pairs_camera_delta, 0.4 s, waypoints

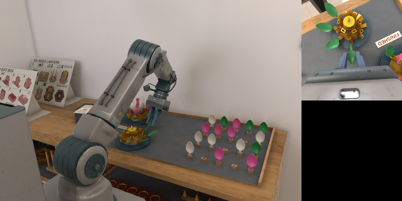R 3 102 1216, -31 95 3, -63 -23 74, 26. Base. Camera 568, -5 -94 -33

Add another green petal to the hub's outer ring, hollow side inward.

position x=-3 y=+4 z=-1 rotation rx=+0.2 ry=+0.1 rz=+1.1 grip=-3 | base forward=+0 left=+0 turn_left=+0.0
